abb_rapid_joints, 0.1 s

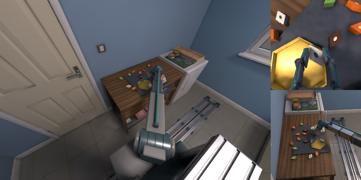R joints 46 84 127 131 39 -82 91, 658 -429 884, 50 38 -78, 61 -79 0, 35. Torso joints 641. Base. Camera 20 126 1629, 55 -37 -75, -56 -83 0
MoveAbsJ [46.3,84.3,127.3,131.0,39.3,-81.7,90.8], vmax, fine, tool0;
g_MoveTo 34.9;
Set_torso [641.2];
Set_base [0.0,0.0,0.0];

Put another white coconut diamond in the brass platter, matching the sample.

MoveAbsJ [46.3,83.3,128.0,131.6,39.4,-80.9,90.2], vmax, fine, tool0;
g_MoveTo 33.9;
Set_base [0.0,-0.1,0.0];
